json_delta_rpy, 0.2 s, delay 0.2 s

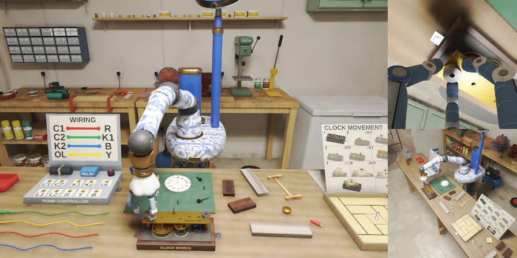R 682 -103 98, 0 0 -100, -13 99 0, 30, tips 0 -23 147, 20 11 147, -20 12 147. Base. Camera 1315 72 651, -93 -3 -38, -3 100 0

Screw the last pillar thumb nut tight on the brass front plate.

{"arm": {"position": {"x": -0.6, "y": -1.0, "z": 0.5}, "rotation": {"roll": -0.4, "pitch": -0.2, "yaw": 19.6}}}
